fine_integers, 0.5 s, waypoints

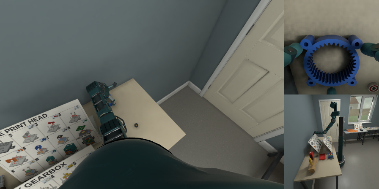R 614 119 26, 0 0 -100, -98 18 0, 104, tips 0 -60 152, 52 30 152, -52 30 152. Base. Camera 100 -17 785, 55 -13 -82, -23 -97 0
61376,11898,2558,20119,-24094,-42,10363,0,-6005,15241,5211,3008,15229,-5207,3006,15231,0,0,0

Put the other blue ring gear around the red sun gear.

61441,11865,2193,20128,-24100,-22,9148,0,-5305,15241,4711,2708,15229,-4707,2706,15231,-1,0,2
